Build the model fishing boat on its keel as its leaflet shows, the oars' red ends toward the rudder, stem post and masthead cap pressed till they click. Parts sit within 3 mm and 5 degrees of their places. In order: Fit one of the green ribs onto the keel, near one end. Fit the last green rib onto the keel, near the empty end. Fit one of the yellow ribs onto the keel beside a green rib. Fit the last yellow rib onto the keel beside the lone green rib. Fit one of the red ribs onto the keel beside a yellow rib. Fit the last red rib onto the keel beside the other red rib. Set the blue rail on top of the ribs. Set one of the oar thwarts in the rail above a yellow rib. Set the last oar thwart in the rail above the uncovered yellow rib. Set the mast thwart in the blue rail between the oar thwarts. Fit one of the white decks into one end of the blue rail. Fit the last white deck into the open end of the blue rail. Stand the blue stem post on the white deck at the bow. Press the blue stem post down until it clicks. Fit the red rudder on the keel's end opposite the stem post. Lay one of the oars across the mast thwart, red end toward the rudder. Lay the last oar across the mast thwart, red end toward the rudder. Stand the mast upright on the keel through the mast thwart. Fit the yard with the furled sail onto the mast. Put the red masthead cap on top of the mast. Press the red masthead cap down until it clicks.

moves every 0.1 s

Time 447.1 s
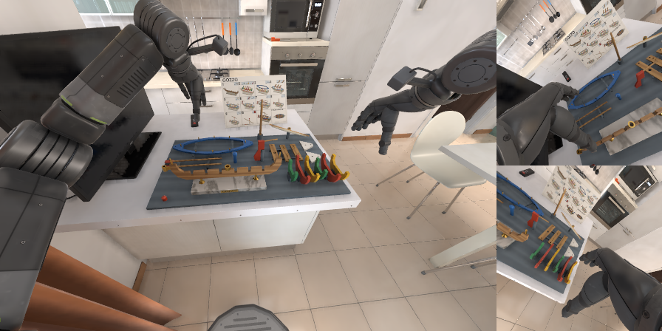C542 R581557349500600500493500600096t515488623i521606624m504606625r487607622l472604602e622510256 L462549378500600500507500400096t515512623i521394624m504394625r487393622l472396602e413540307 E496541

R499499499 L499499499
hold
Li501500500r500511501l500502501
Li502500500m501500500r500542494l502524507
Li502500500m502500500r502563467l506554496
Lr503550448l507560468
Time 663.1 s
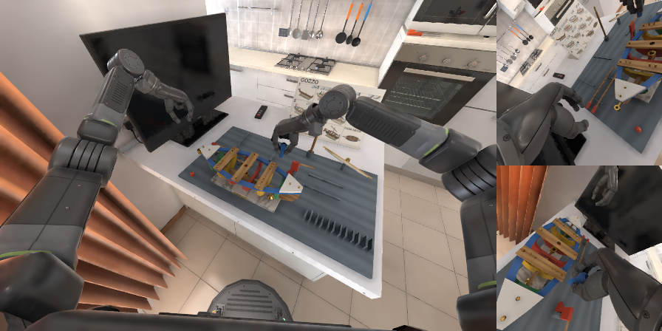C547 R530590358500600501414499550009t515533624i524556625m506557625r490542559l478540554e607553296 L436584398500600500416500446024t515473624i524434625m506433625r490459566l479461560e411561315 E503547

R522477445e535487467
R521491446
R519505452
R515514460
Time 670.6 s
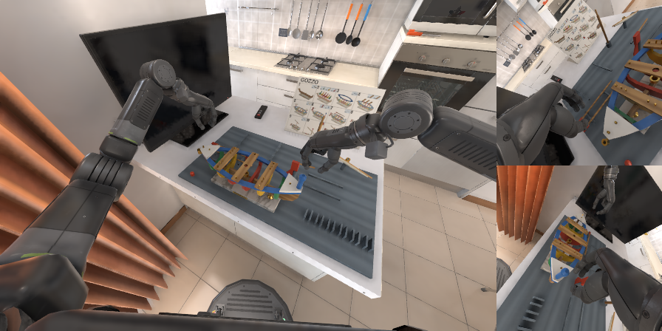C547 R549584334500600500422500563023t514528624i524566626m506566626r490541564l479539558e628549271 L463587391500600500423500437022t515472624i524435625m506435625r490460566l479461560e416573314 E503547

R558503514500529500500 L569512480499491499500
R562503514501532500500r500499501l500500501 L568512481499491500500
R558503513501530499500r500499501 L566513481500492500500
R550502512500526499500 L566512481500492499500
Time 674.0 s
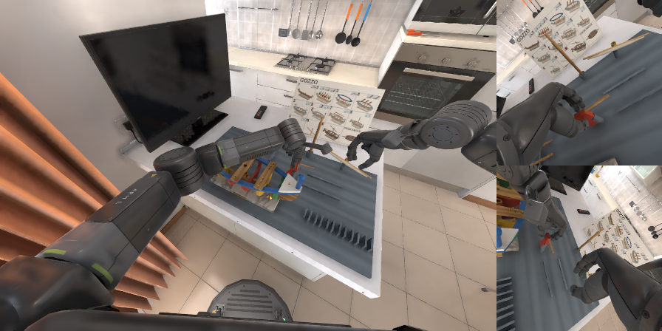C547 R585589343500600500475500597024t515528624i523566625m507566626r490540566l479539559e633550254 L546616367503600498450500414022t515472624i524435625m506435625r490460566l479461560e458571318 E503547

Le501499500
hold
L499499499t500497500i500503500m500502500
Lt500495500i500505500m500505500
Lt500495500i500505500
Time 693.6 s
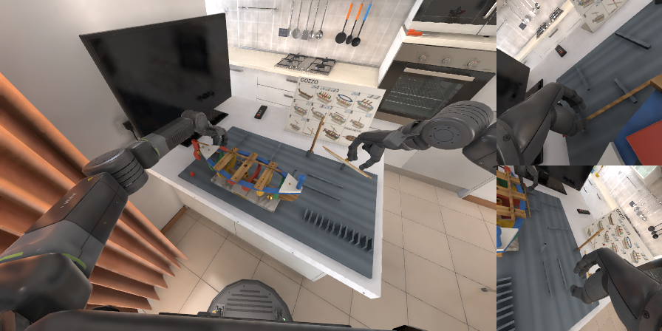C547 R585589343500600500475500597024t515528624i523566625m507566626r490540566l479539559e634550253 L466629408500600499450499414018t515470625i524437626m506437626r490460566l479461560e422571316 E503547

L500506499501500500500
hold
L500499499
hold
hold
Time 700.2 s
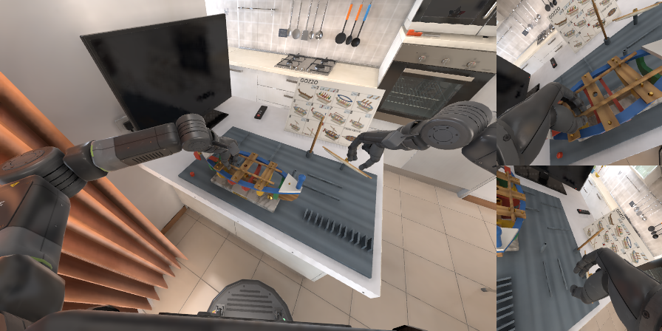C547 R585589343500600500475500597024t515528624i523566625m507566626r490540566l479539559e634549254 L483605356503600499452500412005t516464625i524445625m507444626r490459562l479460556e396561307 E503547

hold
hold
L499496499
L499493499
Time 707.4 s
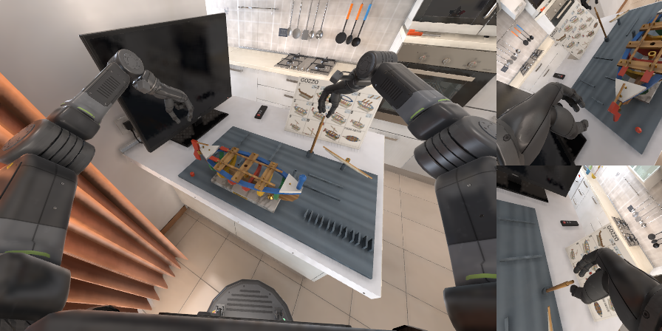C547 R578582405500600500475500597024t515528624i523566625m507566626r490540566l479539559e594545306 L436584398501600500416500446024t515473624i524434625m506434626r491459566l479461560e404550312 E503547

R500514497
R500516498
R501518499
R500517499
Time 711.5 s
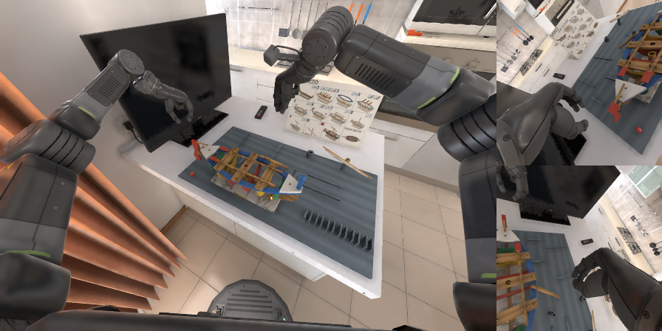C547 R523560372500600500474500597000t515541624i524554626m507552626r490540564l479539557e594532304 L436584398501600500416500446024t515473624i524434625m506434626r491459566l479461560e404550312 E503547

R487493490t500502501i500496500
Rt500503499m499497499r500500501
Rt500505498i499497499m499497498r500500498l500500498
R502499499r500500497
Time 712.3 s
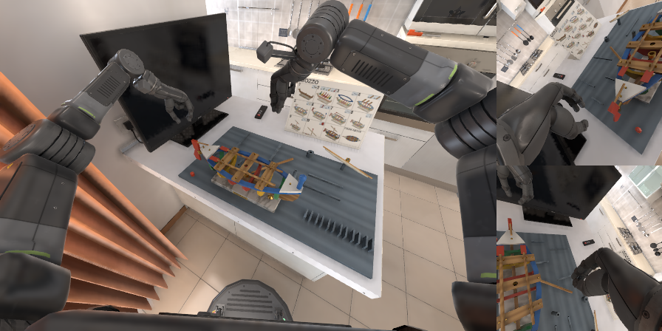C547 R522559372500600500474500597000t515542624i523551625m506550625r490541562l479540556e592531305 L436584398501600500416500446024t515473624i524434625m506434626r491459566l479461560e404550313 E503547

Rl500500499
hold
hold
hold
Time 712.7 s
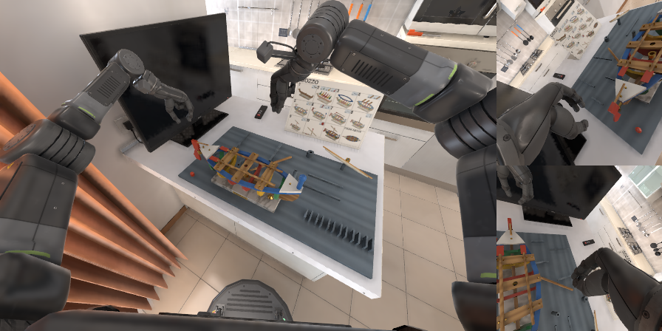C547 R522559372500600500474500597000t515542624i523551625m506550625r490541561l479540555e592531305 L436584398501600500416500446024t515473624i524434625m506434626r491459566l479461560e404550312 E503547

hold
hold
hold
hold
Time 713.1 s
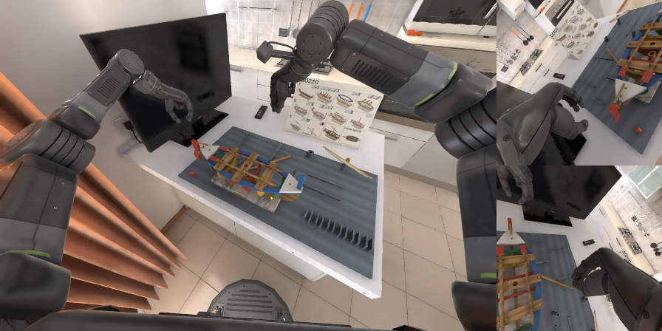C547 R522559372500600500474500597000t515542624i523551625m506550625r490541561l479540555e592531305 L436584398501600500416500446024t515473624i524434625m506434626r491459566l479461560e404550313 E503547

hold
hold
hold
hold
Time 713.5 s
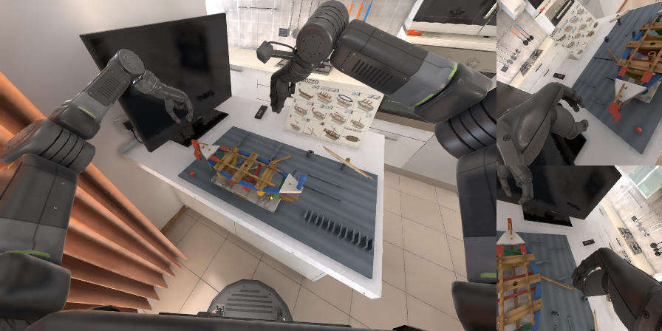C547 R522559372500600500474500597000t515542624i523551625m506550625r490541561l479540555e592531305 L436584398501600500416500446024t515473624i524434625m506434626r491459566l479461560e404550313 E503547

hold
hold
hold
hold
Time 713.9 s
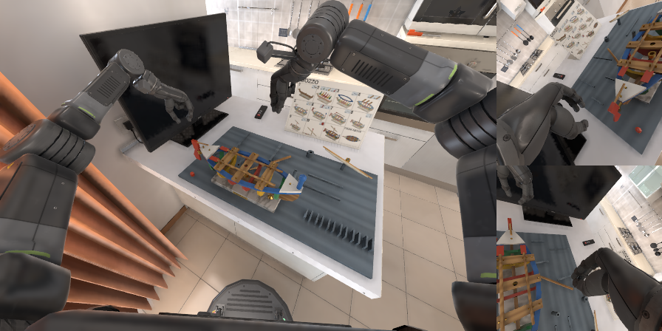C547 R522559372500600500474500597000t515542624i523551625m506550625r490541561l479540555e592531305 L436584398501600500416500446024t515473624i524434625m506434626r491459566l479461560e404550312 E503547

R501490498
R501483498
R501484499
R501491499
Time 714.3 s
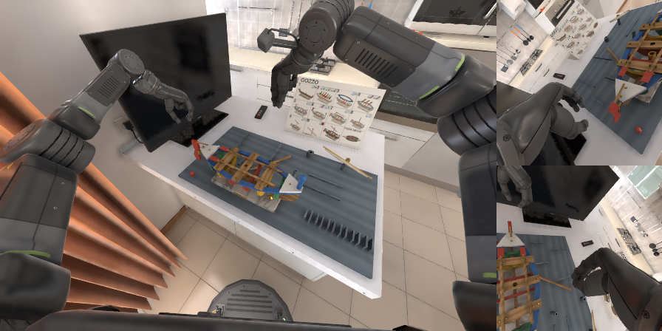C547 R522554372500600500474500597000t515542624i523551625m506550625r490541561l479540555e591529305 L436584398501600500416500446024t515473624i524434625m506434626r491459566l479461560e404550313 E503547

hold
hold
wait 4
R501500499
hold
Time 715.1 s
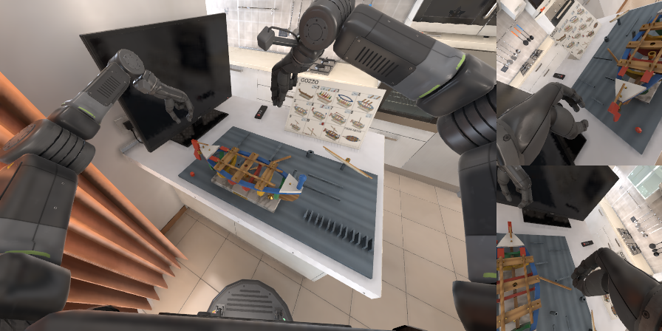C547 R522554372500600500474500597000t515542624i523551625m506550625r490541561l479540555e591529305 L436584398501600500416500446024t515473624i524434625m506434626r491459566l479461560e404550313 E503547

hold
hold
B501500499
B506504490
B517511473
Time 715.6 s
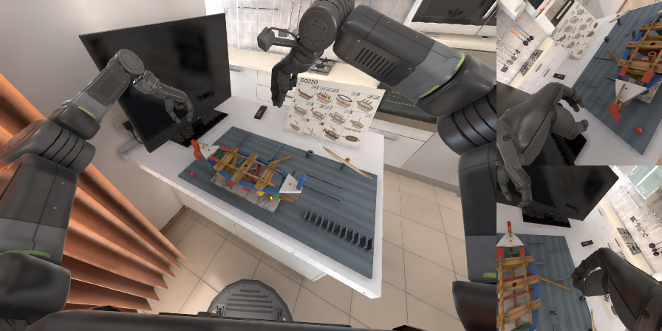C547 R522554372500600500474500597000t515542624i523551625m506550625r490541561l479540555e591529305 L436584398500600500416500446024t515473624i524434625m506434626r491459566l479461560e404550313 E503547

B529518455
B537522443
B541524438
B539523439
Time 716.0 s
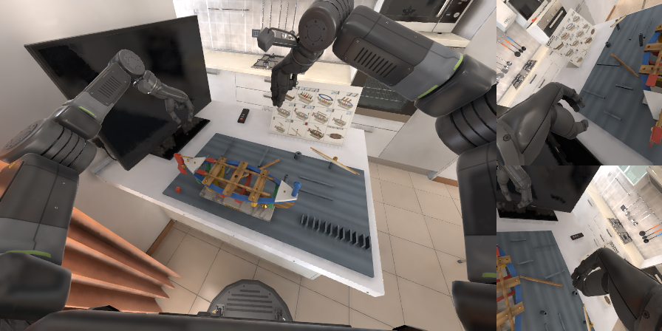C547 R522554372500600500474500597000t515542624i523551625m506550625r490541561l479540555e591529305 L436584399501600500416501446024t515473624i524434625m506434626r491459566l479461560e405550313 E503547

B533519449
R505496493501500500500 B522513465
B510505484
L502495492
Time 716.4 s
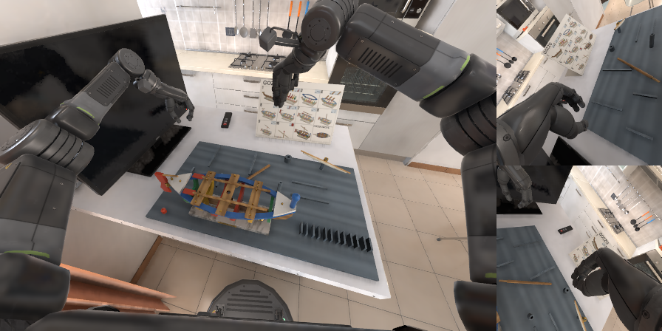C548 R523554370500600500474500597000t515542624i523551625m506550625r490541561l479540555e593529301 L437584397501600499416500446024t515473624i524434625m506434626r491459566l479461560e404550309 E503547

R501497494
hold
hold
hold
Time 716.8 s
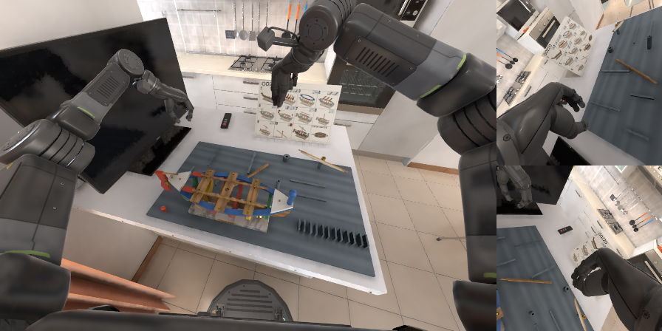C547 R522554372500600500474500597000t515542624i523551625m506550625r490541561l479540555e591529306 L436584398501600500416500446024t515473624i524434625m506434626r491459566l479461560e404550314 E503547

hold
hold
hold
hold
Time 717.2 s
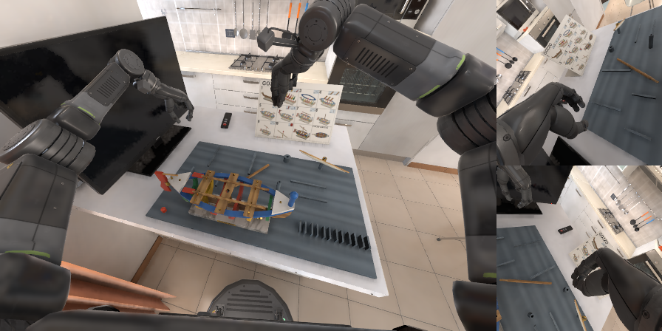C547 R522554372500600500474500597000t515542624i523551625m506550625r490541561l479540555e591529304 L436584398501600500416500446024t515473624i524434625m506434626r491459566l479461560e404550312 E503547

hold
Lt500501501i499498501m500500499
Lt500509502i499488502m500509493
Lt500523502i497475502m499519477
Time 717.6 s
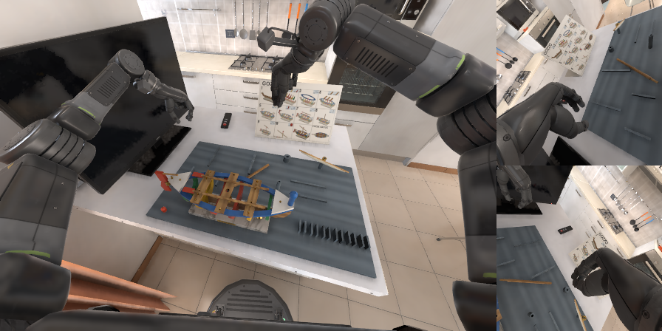C547 R522554372500600500474500597000t515542624i523551625m506550625r490541561l479540555e591529305 L436584398501600500416500446027t514475625i523429627m506437623r491459566l479461560e404550313 E503547

Lt500532500i495470499m500519463
Lt501529497i495474496m500512463
Lt501517496i496486496
Li496494498m501501490
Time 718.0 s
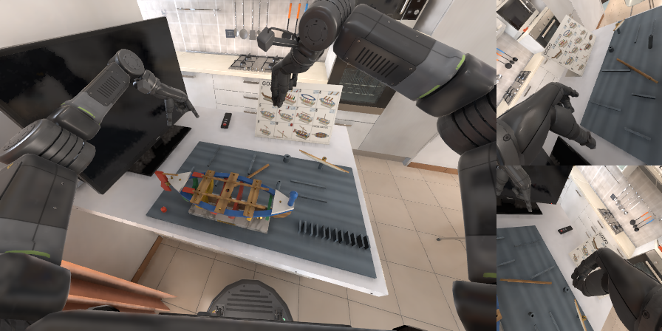C547 R522554372500600500474500597000t515542624i523551625m506550625r490541561l479540555e591529305 L436584398501600500416500446068t515509624i518396625m506457580r491459566l479461560e404550313 E503547

Lt500503499m500500495
Lm500499496
Lt500490501i500505501
Lt500484501i500509501
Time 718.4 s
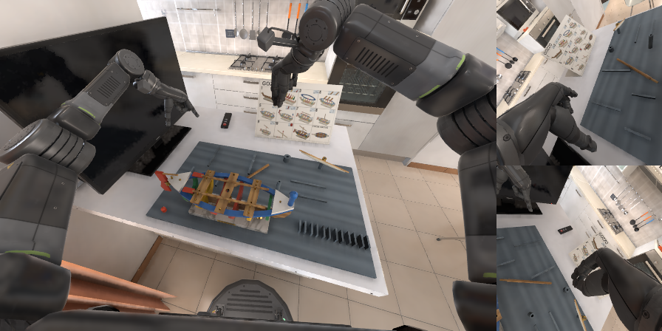C547 R522554372500600500474500597000t515542624i523551625m506550625r490541561l479540555e591529304 L436584398501600500416500446068t515510624i515398625m506456575r491459566l479461560e404550312 E503547

Lt500485498i500512500
Lt500489493i500509499
Lt501488485i500509491
Lt500490486i500512483
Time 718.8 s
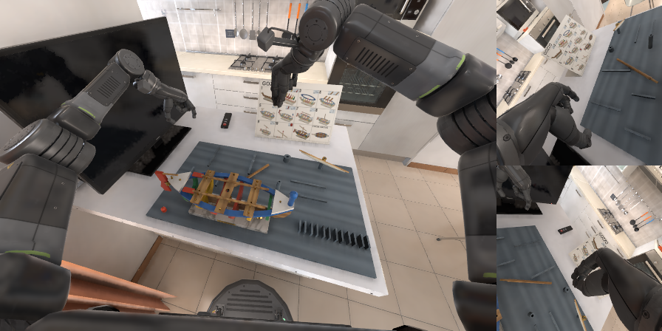C547 R522554372500600500474500597000t515542624i523551625m506550625r490541561l479540555e591529305 L436584398501600500416500446040t516490617i515413623m506456575r491459566l479461560e404550312 E503547

Lt501490490i501511484
Lt501490495i501509491
Li502510498
Li501510500
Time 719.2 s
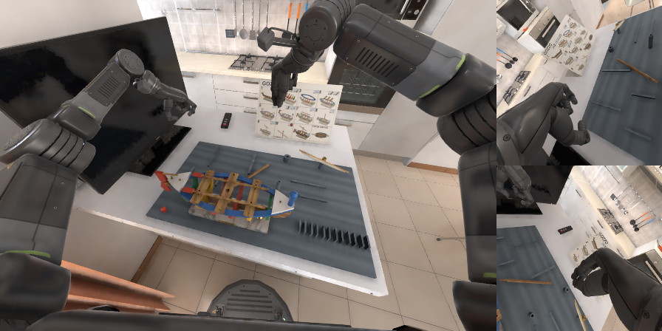C547 R522554372500600500474500597000t515542624i523551625m506550625r490541561l479540555e591529305 L436584398501600500416500446020t517477606i517427608m506456575r491459566l479461560e404550312 E503547

Lt500498500i501505500
Li500501500
Lt500501500i501503499m500500498r500500498l500499499
Lt500501500i500502500m500501500r499500500l500499500
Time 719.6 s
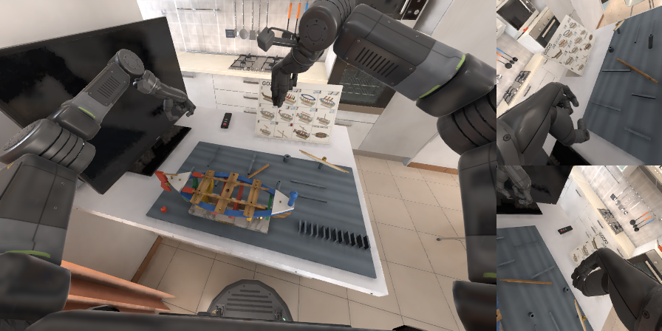C547 R522554372500600500474500597000t515542624i523551625m506550625r490541561l479540555e591529305 L436584398501600500416500446016t517476606i518434607m506456574r490459566l479461559e404550312 E503547

Lt500497500i499500500
Lt500497499i500502499m501500500r500500499l500500499
Lt500499500i500501500m500499500r500501500l500501500
Li500501500
R503499497t500502499i500499499m500500499 L503498497500498500500t500497500i500503500m500500498r500500499l500500499
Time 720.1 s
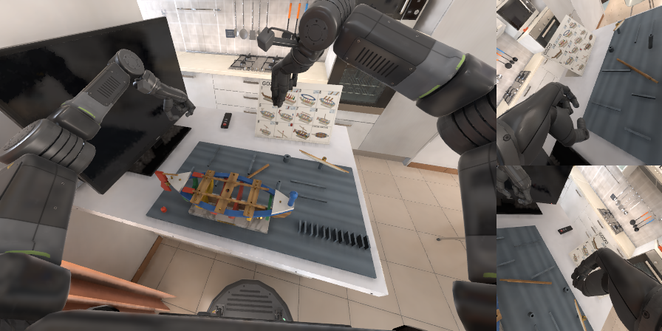C547 R522554372500600500474500597000t515542624i523551625m506550625r490541561l479540555e591529305 L436584398501600500416500446013t517474606i517435608m506456574r490460566l479461559e404550312 E503547

R508498494500499500500t500496500i501506500m500506500r500500502l500500502 L507497496500495500500t500500501i500501500m500500501r500499500l501500500
R517503488500497500500t500488501i500508500m500513501r500499503l500500503 L515503492500489501500t500497499i500502499m500500499r500499499l500500499
R528513481500496500500t500486500i500514500m500514500r500498503 L525512487500482501500t501499500i500498500m500500501r500500501l500500501
R539524475500495500500t500490500m500510500r500499503l500500502 L534521483500475500500
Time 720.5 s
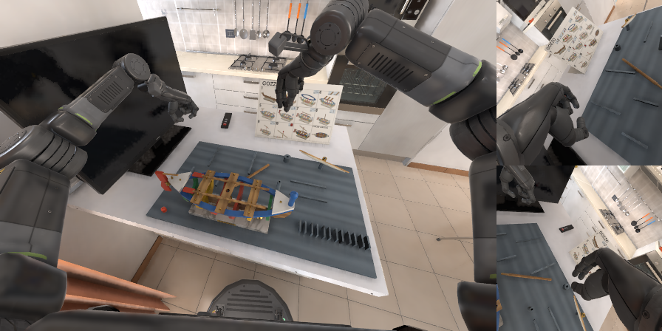C547 R528556368501600500471500596014t515532624i524559625m506562626r490540564l479540558e598531301 L441586396500600500425499434010t517471606i518436607m506456573r490460565l478461559e399552309 E503547

R547530470500493501500 L540526480500470500500
R551533467500492501500 L544530479500467500500
R551534466499492500500l500499501e545520456 L545530478500467500500
R550534467499493500500 L544530479500467499500
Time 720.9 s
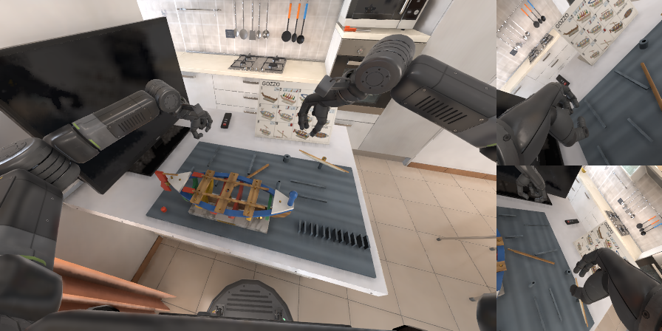C547 R547570355500600501461499592024t515528624i524566625m506566625r490540566l478540559e617541286 L457598388499600500460499409011t518471606i518435607m506456574r490460566l478461560e395556307 E503547

R549533467499493500500 L543529480500466499500
R546531469500493500500 L543530480500466500500
R540527473500493500500 L542529480501466500500e541513520
R531523479499495500500 L542530480500466500500
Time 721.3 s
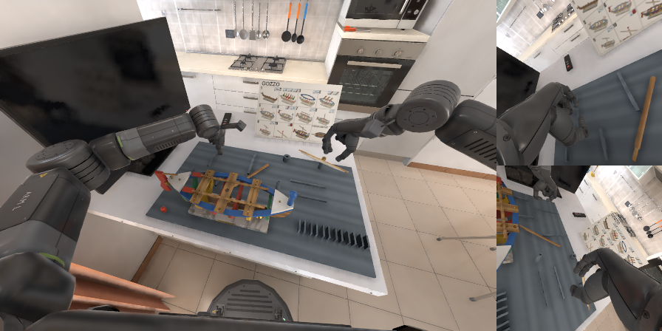C547 R566583343500600501452499588024t515527624i524566625m506566625r490540566l478539560e630548265 L475610380500600500505500400011t518471606i518435607m506456574r490460566l478461560e407562314 E503547

R520519486499497500500 L542531480500466500500
R509513493 L540530480500468500500
R502506497 L537527481500470500500
L528522485500476500500
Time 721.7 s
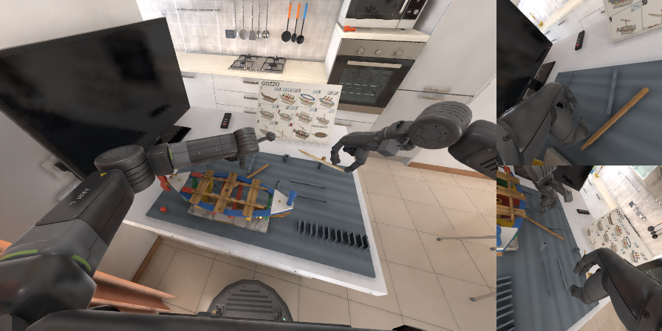C547 R571589340500600500450500587024t515527624i524566625m506566625r490540566l478539560e632549258 L491623372500600500548500412011t518471606i518435607m506456574r490460566l478461560e429570319 E503547

L520518489500483501500
L511516493500490501500
L504514497500496500500
R499499499 L500511499
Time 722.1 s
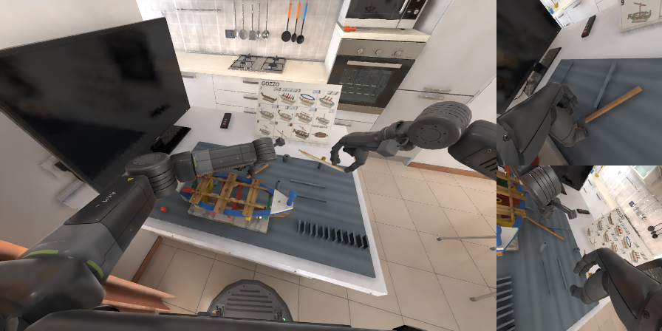C547 R571589339500600500450500587024t515527624i524566625m506566625r490540566l478539560e632549258 L497630369500600500562500422011t518471606i518435607m506456574r490460566l478461560e440575318 E503547

R499499499 L498506499
hold
hold
hold
hold
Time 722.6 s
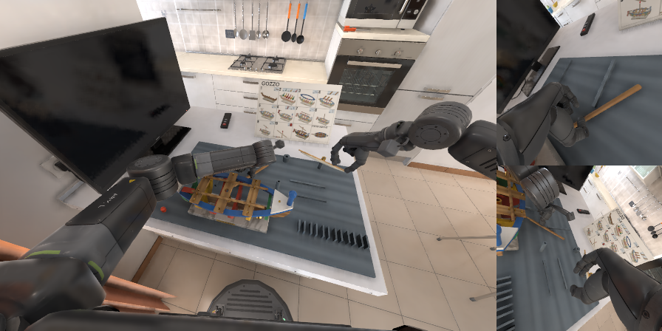C547 R571589339500600500450500587024t515527624i524566625m506566625r490540566l478539560e632549258 L497632369500600500562500422011t518471606i518435607m506456574r490460566l478461560e440576318 E503547

hold
hold
R497498500 L498498500
R496498500 L498498501
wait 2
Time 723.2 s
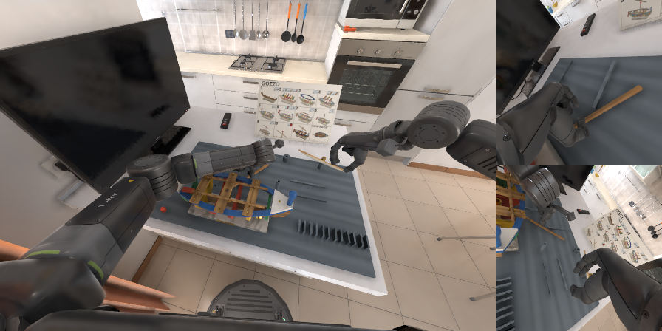C547 R571589340500600500450500587024t515527624i524566625m506566625r490540566l478539560e632550259 L497632369500600500562500422011t518471606i518435607m506456574r490460566l478461560e440576318 E503547

hold
L499504497e500499500
L498510495
L498514496
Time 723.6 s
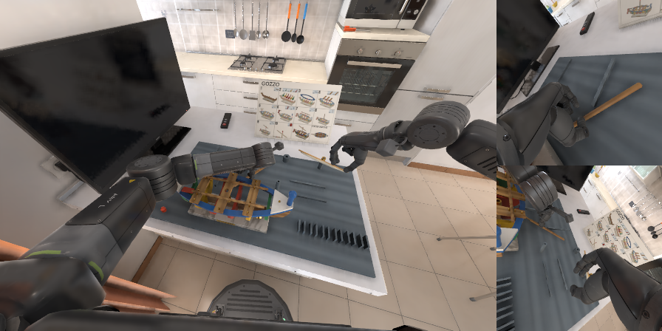C547 R571589340500600500450500587024t515527624i524566625m506566625r490540566l478539560e632550259 L497635369500600500562500422011t518471606i518435607m506456574r490460566l478461560e440576318 E503547

L498516498
L499516499
L499516499
L499514499
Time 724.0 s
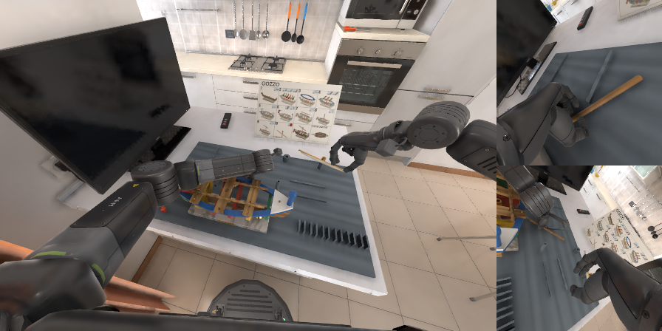C547 R571589340500600500450500587024t515527624i524566625m506566625r490540566l478539560e632550259 L497641369500600500562500422011t518471606i518435607m506456574r490460566l478461560e440580317 E503547

L499511499
L499507499
hold
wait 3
L499500499
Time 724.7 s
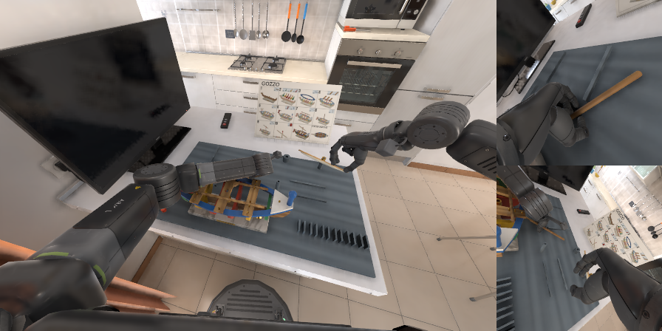C547 R571589340500600500450500587024t515527624i524566625m506566625r490540566l478539560e632550259 L497644369500600500562500422011t518471606i518435607m506456574r490460566l478461560e441582316 E503547

hold
L499501499
L500501499
hold
L499502499t500495500i500504501
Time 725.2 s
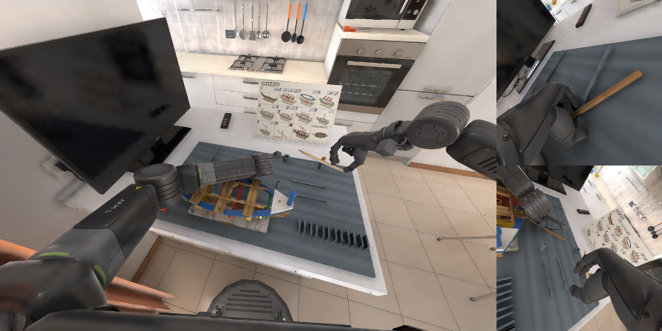C547 R571589340500600500450500587024t515527624i524566625m506566625r490540566l478539560e632550259 L497644369500600500562500422010t518471606i518435607m506456574r490460566l478461560e441582316 E503547

L499501499
Li500504501
Li501504500
Li501504500
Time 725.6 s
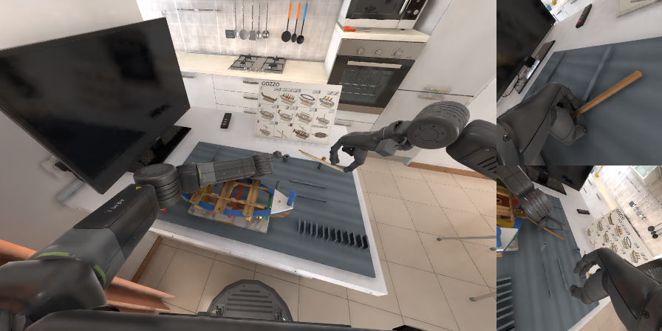C547 R571589340500600500450500587024t515527624i524566625m506566625r490540566l478539560e632550259 L497644369500600500562500422003t518466606i518440607m506456574r490460566l478461560e441582316 E503547

Lt499499500i500504500
Lt500498500i500504501
Lt500501500i500500501
Lt500499499i500501499m500500499r500500499l501500499
